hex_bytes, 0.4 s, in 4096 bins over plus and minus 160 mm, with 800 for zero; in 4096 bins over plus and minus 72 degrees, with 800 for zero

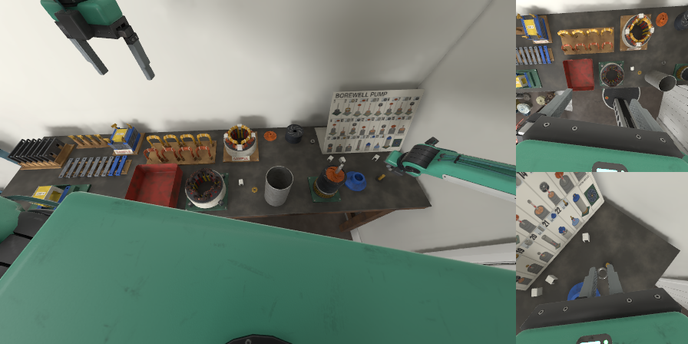R 570 616 384, 33 86 40, 78 -1 -62, 20. L -307 224 400, 0 100 0, 98 0 -18, 110. Base. Camera 749, 0 86 50, 100 0 0

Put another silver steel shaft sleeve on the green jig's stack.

69853A4968C88006B7E6C800800800800800800000800800800
